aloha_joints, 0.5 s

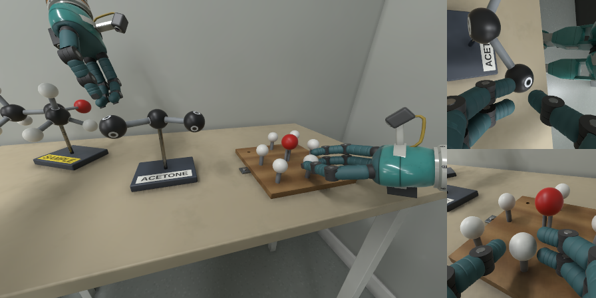R joints 73 80 -97 118 -75 -25 -121, 499 -168 874, 66 69 -30, 72 -69 0, 30, tips 0 -24 145, 12 23 146, -12 23 147. L joints 87 61 -56 72 -61 107 -132, 488 222 1001, -41 -38 -83, -87 -10 48, 12, tips 0 15 145, 12 -14 147, -12 -14 146. Torso joints 453. Base. Head 2 24. Camera 198 3 1031, 91 3 -40, 4 -100 0
[1.522, 1.058, -0.972, 1.253, -1.058, 1.864, -2.296, 0.10, 0.000, 0.015, 0.145, 0.012, -0.014, 0.147, -0.012, -0.014, 0.146, 1.266, 1.401, -1.690, 2.053, -1.306, -0.438, -2.111, 0.24, 0.000, -0.024, 0.145, 0.012, 0.023, 0.146, -0.012, 0.023, 0.147, 0.453, 0.000, 0.000, 0.000, 0.036, 0.416]

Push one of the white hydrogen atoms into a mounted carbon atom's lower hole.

[1.522, 1.058, -0.972, 1.252, -1.058, 1.864, -2.297, 0.10, 0.000, 0.015, 0.145, 0.012, -0.014, 0.146, -0.012, -0.014, 0.146, 1.268, 1.398, -1.690, 2.051, -1.299, -0.437, -2.116, 0.15, 0.000, -0.021, 0.146, 0.012, 0.016, 0.146, -0.012, 0.020, 0.146, 0.453, 0.000, 0.000, 0.000, 0.036, 0.415]
